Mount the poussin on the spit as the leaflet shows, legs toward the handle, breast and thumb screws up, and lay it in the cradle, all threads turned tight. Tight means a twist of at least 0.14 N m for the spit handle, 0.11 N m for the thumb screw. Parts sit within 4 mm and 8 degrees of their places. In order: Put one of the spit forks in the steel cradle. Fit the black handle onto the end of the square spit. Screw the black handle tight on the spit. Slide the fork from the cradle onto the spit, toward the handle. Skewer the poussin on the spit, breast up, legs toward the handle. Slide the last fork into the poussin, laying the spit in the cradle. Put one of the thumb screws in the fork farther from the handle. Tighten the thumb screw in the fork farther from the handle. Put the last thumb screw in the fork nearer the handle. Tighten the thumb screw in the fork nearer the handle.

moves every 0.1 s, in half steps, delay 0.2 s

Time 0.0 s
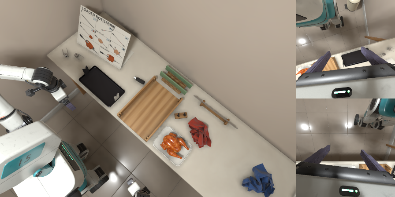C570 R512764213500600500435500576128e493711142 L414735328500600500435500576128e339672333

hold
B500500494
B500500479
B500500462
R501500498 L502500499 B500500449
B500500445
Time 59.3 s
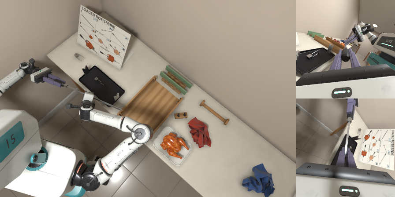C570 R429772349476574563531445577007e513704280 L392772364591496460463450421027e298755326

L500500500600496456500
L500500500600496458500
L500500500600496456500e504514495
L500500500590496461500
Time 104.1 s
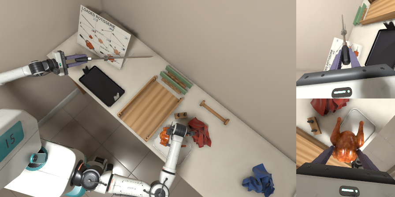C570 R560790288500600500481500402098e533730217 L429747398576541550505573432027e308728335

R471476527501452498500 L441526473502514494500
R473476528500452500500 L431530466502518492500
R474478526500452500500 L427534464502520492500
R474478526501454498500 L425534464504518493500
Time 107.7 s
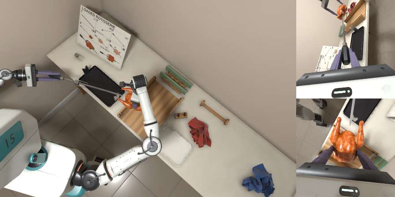C570 R508765339500600500528500596098e524714268 L386769376592534517483577438027e276742307

R500496500
hold
L501494498
hold
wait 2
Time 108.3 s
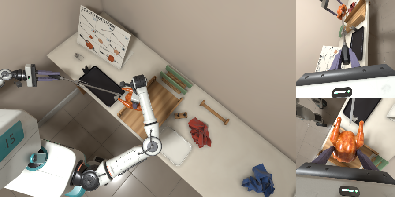C570 R508765339500600500528500596098e524714268 L386769376592534517483577438027e276742307

R495494496499498502500
R491492495
R487490494498500501500
R483490493498500501500
R482492499
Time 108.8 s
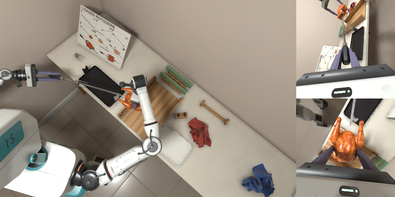C570 R507765339500600499527501596098e524714268 L386769376592534517483577438027e276742307

R480496503
R480496505499500502500
R480496505
R482496503
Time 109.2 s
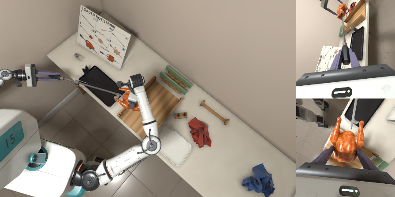C570 R504764339499600498527502596098e524714269 L386769376592534517483577438027e276742307

R487496502
R493496502
hold
hold
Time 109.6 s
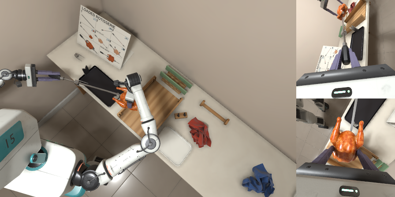C570 R500764340499600498527502596098e523713271 L386769376592534517483577438027e276742307

hold
hold
hold
R499494498
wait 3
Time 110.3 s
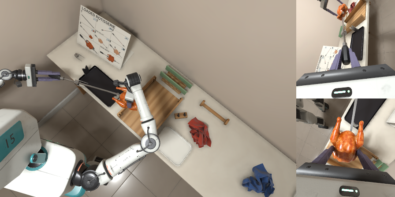C570 R500764340499600498527502596098e522713271 L386769376592534517483577438027e276742307

R493504510501498502500 L505496497
R485510523503496503500 L507496496
R473506521 L511496497
R463498514 L514496496
R453494511501500502500 L516496494
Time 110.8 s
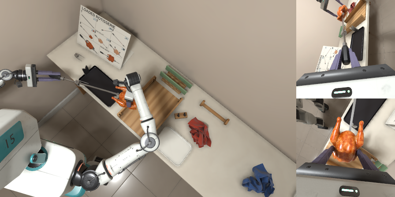C570 R498765342498600499526502597098e522714273 L387769376592534517483577438027e277742307

R449494510 L519496493
R449496512 L521496493
R446496514 L521496493
R447494512 L521496493
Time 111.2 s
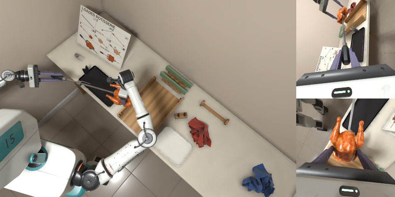C570 R489766345497600500526501597098e518714277 L391769375592534517483577438027e278742308

R447494512 L521498493
R447496512 L521496493
R448496514 L521496493
R448494514 L521496492
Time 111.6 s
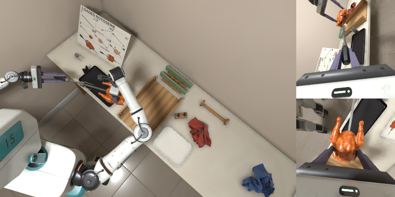C570 R477765348497600499525501597098e513713283 L395769374592534517483577438027e279743310

R449494512e470488525 L519496493
R451496511e471488523 L519496493
R457496511 L516496494
R464496508 L514496496
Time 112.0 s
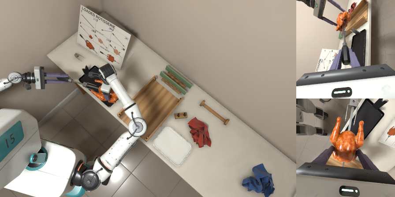C570 R466765352497600499526502597098e507711289 L400769373592534517483577438027e280743312

R471496506 L512496495
R478496504 L510496495
R487494502
R494494500 L502496499
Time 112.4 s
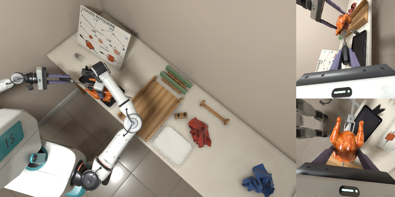C570 R458765354497600499525501597098e502711293 L403769372592534517483577438027e282744313

R498496499
hold
hold
B504500503
B514500513
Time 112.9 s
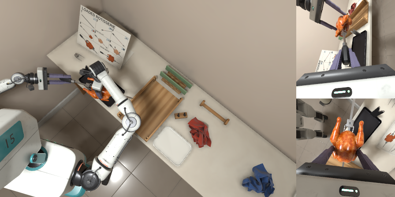C570 R456765354497600500525501597098e501710294 L403769372592534517483577438027e282744314

B528501526
R496498505 L499500504 B542501539
B552502547
B557503552
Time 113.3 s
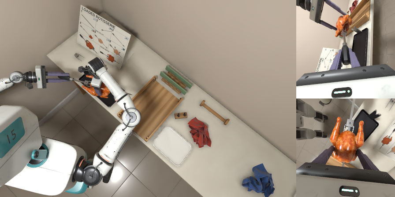C570 R453765362497600500522501598098e500710304 L400769377592534521485577438027e280744315

B557503552
R498496499 L499496498499498496500 B552502549
B543502541
B532501530
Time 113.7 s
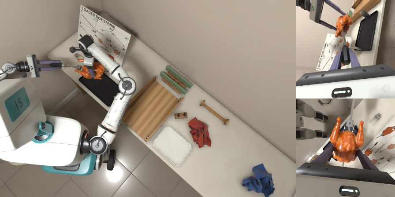C570 R437765394497600499506501600098e493710343 L382769400587534534495577436027e274744320

L504494495 B518501517
R504494495502500501500 L507494498501502496500
L506494495
hold
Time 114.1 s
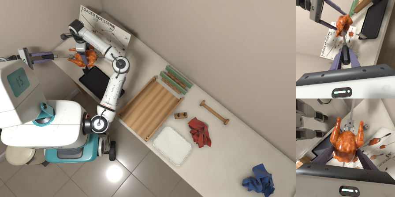C570 R425766412497600498497502600098e485710367 L369770413583534543502576436027e270743322

hold
hold
hold
hold
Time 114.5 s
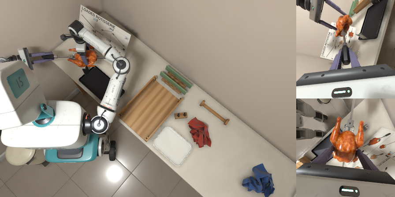C570 R425765411497600499497501600098e485710366 L370769412584534543501577436027e270744322

hold
hold
L498498499501498498500
L498498499500496500500
L500498500500494500500
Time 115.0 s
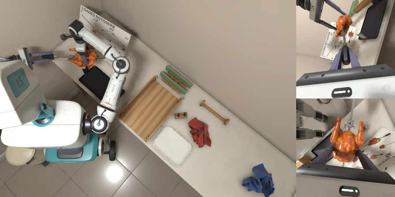C570 R425765411497600499497501600098e485710366 L370769413584534543501577436027e270744322

L502498499499492502500
L500500500499490504500
L497500503501490504500
L494502505500490506500
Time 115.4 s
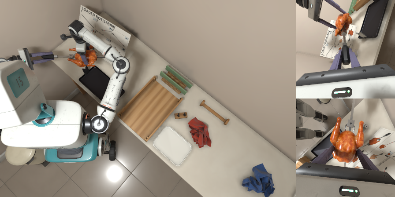C570 R425765412497600499497501600098e485710366 L370770413581537546502576436027e270742322

hold
L494500505501494502500
R499494496498498499504 L494502505502496501500
hold
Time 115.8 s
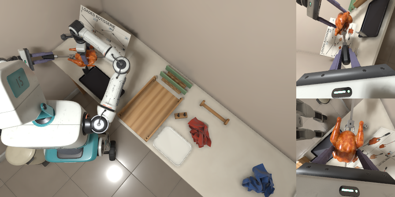C570 R425766412497600500498500600098e486711366 L370769413578539548502576435027e269740322

hold
L495500503
hold
hold
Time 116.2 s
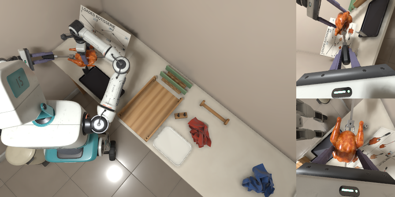C570 R425766412497600499498501600098e485710366 L370770413579539548502577436027e269740322

hold
R513506491500502500500 L509514505500500500500
R528518483500506500500 L526530505500504500500
R543532479499508498500 L541544508501506498500
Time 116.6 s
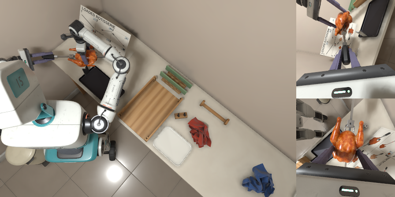C570 R426766412497600499498500600098e485710366 L370770413579539548502577436027e269740322

R550538477497510497500 L550550508501508498500
R553542474497512497500 L554554507501510498500
R553542474499512498500 L556554508501510498500
R555542474499512498500 L558554508501508498500
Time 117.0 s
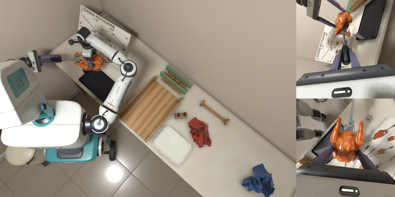C570 R435774407499600500507501600098e494714363 L380779414583537541497577436027e274747328

R553542476497512497500 L557552506501508498500
R544534477497510497500 L548544506501506498500
R532524482499506498500 L536534504500504500500
R518510489498502499500 L518518503500500500500
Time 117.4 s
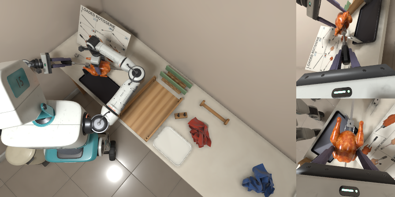C570 R447785403501600499517501599098e505719358 L393791414588535532493577436027e283758337

L503506503
hold
hold
hold
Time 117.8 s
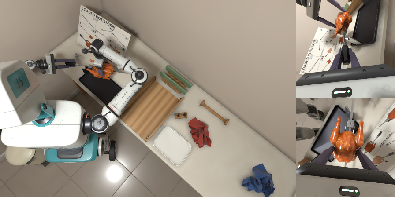C570 R451788401501600499520501598098e509721356 L397795415589535529491577436027e287762339

R497500495 L498502501500498500500
R498504491499498498500 L499508502499502496500
R498508491 L500510500498504493500
R498510493499498498500 L501510498498502493500
R500512494 L502508499500500494500
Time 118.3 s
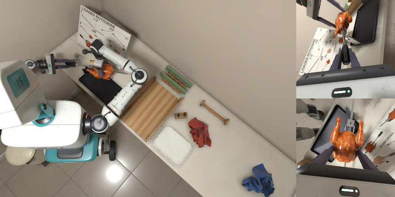C570 R451789400502600499520501598098e509721356 L397796415590534527490577436027e288764339

R499510496500500500500 L502508499500500494500
R499508498500500500500 L500506500
R498506499 L500508500
R500504500 L499508502
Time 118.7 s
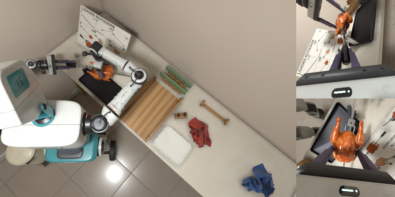C570 R451792399504600498520501598098e509722356 L397799414591532525490577436027e290767339

L499508502
hold
R499498502
hold
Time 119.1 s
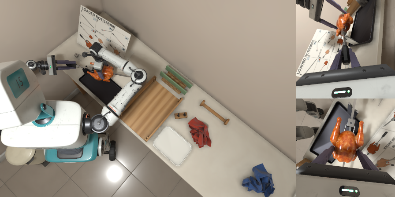C570 R451793399504600498519501598098e509723356 L397800414592531524491577436027e290768338

hold
R501498504
R500498506
hold
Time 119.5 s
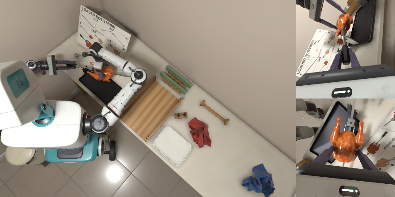C570 R451793399504600498520501598098e508723356 L397800414592531524491577436027e290768338

R499500502500500500514
hold
hold
hold
hold
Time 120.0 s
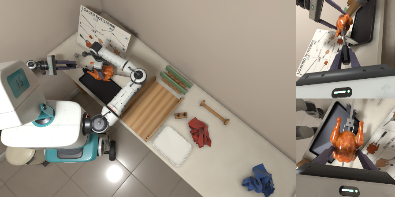C570 R451793400504600498520501598098e508723357 L397800414592531524491577436027e290768338

hold
hold
hold
hold
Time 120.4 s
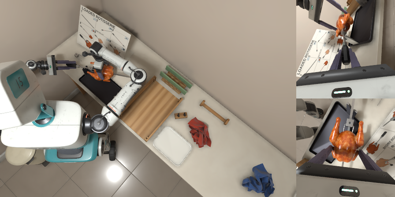C570 R451793400504600499520501598112e508723357 L397799414592532524490577437027e290768339

R499502502
hold
R501502502
R501502502
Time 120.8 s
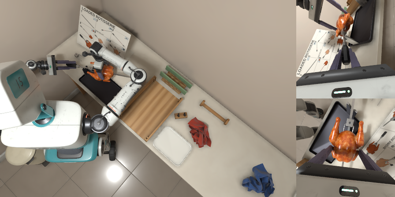C570 R451793400504600498520501598112e508723357 L397799414592532524490577437027e290768339

hold
hold
R498482501
R498460501
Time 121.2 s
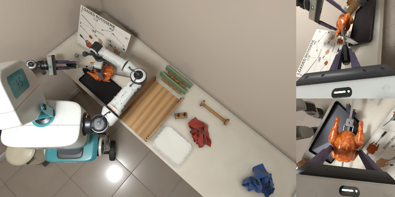C570 R451794400504600498520501598112e508723357 L397799414592532524490577437027e290768339

R498442501e497468497
R495430503500502500495
R488422507499512502500
R477424514499526502493
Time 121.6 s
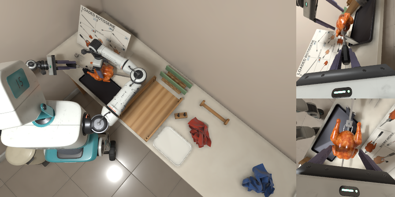C570 R450786400504600499520501598112e508719356 L397799414592532524490577437027e290768339

R461440526500552506493
R445460538502576509500
R437474544503588511493
R435482546503592511500
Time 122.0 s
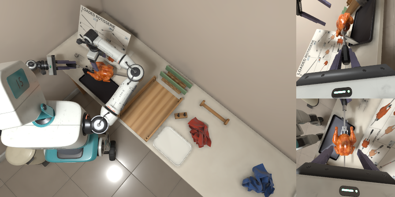C570 R445770403501600498541501591100e503712358 L397799414592532524490577437027e290768339

R437486544501592511493e453482518
R439490545501592511500
R442500544501592511493
R445514540499592512500
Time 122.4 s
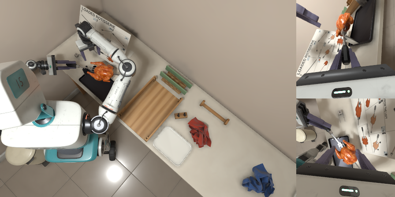C570 R431765413493600502589506544086e492709363 L397799414592532524490577437027e290767339

R450528538496592515493
R453540534493592517500
R455550533493590519493
R456556531491590518500
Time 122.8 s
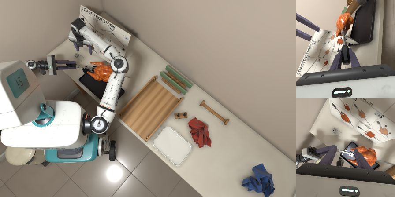C570 R419767422487599507596515476072e483709367 L397799414592532524490577437027e290767339

R458556531488590519493
R458556531488590521500
R458558530486588521493
R458558531483588522500
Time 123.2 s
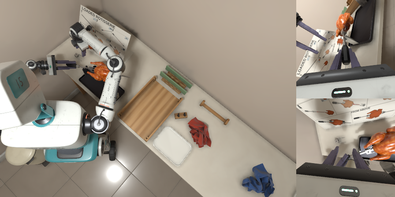C570 R409779429480597512555521420058e477715369 L397799414592532524490577437027e290767339

R458556531481588524493
R458558530481586524500
R461560528484574520500e465526505
R463560527489560518500e463528506
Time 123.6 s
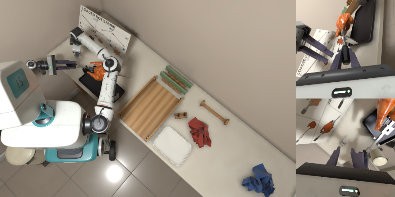C570 R400792435472595516489513401044e471722372 L397799414592532524490577437027e290767339

R473552521495536511500
R484540512
R494520507500500500497
R498506501500498500497
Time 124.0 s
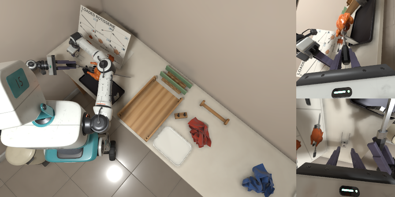C570 R392804441469593520447500415044e463729373 L397799414592532524490577437027e290767339

R500500500500500500500
hold
hold
hold
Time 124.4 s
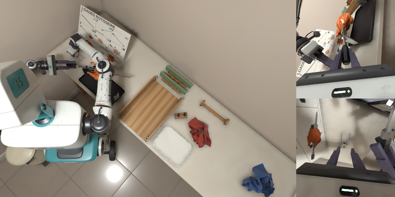C570 R391807441468593520446500416044e461730373 L397799414592532524490577437027e290767339

hold
R498510508
R496520513
R494530515
R491534516
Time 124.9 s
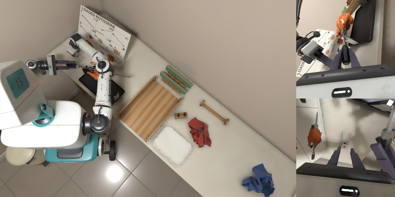C570 R391807442469593520446500416041e461731373 L397799414592532524490577437027e290767339

R490534514
R489532509
R491526508
R494520507
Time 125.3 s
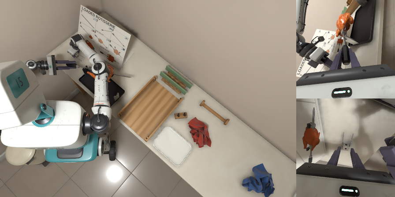C570 R389814445469593520446500416041e454737372 L397799414592532524490577437027e290767339

hold
hold
R499500502
R499502502500502500460
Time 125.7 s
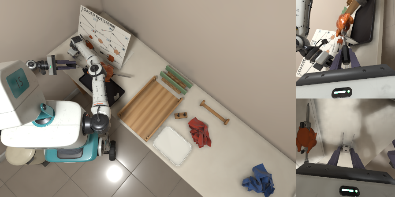C570 R388819446469593520446500416041e449740371 L397799414592532524490577437027e290767339

hold
hold
hold
hold
